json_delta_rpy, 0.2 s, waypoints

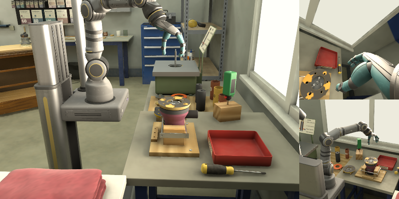R 411 -272 356, 3 -2 -100, 80 -59 4, 64, tips 13 1 104, 17 78 105, 3 78 106. Base. Camera 397 -1211 521, -7 94 -34, 100 7 -2

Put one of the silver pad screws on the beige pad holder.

{"arm": {"position": {"x": 0.1, "y": -0.5, "z": -29.1}, "thumb": {"thumb_x": -0.1, "thumb_y": -0.1, "thumb_z": 0.0}, "index": {"index_x": 0.0, "index_y": -0.2, "index_z": 0.0}, "middle": {"middle_x": 0.0, "middle_y": 0.2, "middle_z": 0.0}}}
